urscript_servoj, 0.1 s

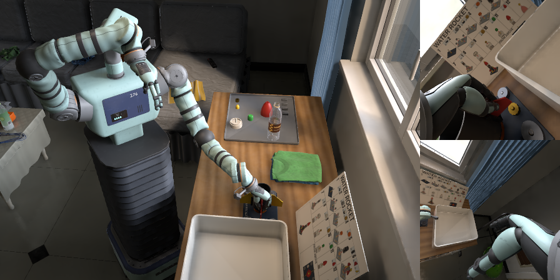R joints 149 48 -91 90 -102 105 -142, 405 -11 644, 0 0 -100, 100 0 0, 81, tips 13 -10 103, 18 89 104, 3 90 105. L joints 35 10 3 73 8 -94 82, 589 319 93, 3 0 -100, -66 -75 -2, 0, tips 12 -32 105, 16 -44 104, 4 -44 105. Torso joints 294. Base. Camera 1295 -353 1242, -66 40 -63, 54 84 -2
servoj([2.5994, 0.8449, -1.5865, 1.5664, -1.7885, 1.8257, -2.4750]) # right
rq_move(0) # right
set_thumb([0.013, -0.010, 0.103]) # right
set_index([0.018, 0.089, 0.104]) # right
set_middle([0.003, 0.090, 0.105]) # right
servoj([0.6181, 0.1763, 0.0497, 1.2661, 0.1447, -1.6417, 1.4301]) # left
rq_move(255) # left
set_thumb([0.012, -0.032, 0.105]) # left
set_index([0.016, -0.044, 0.104]) # left
set_middle([0.004, -0.044, 0.105]) # left
set_torso([0.294])
set_base([0.000, 0.000, 0.0000])

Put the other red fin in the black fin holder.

servoj([2.6001, 0.8446, -1.5867, 1.5651, -1.7882, 1.8266, -2.4763]) # right
servoj([0.6121, 0.2024, 0.0080, 1.2480, 0.1681, -1.6236, 1.4605]) # left
set_thumb([0.013, -0.041, 0.101]) # left
set_index([0.016, -0.039, 0.102]) # left
set_middle([0.004, -0.041, 0.104]) # left
set_base([0.000, 0.000, 0.0001])
